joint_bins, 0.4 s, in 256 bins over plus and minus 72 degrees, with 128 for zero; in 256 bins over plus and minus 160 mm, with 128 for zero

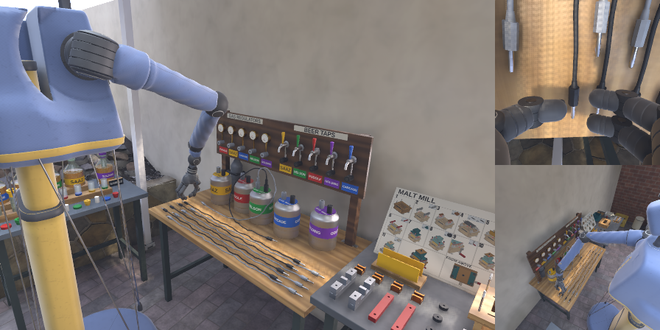R joints 72 -6 -128 69 -41 4 -16, 633 246 49, -13 19 -97, -99 -11 11, 22, tips 0 -23 158, 15 21 160, -15 22 160. Torso joints 938. Base. Camera -210 -1355 845, 61 73 -31, 77 -63 2

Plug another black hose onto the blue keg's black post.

120 127 130 118 128 126 120 36 128 128 128 128 128 128 128 128 128 127 128 128 128
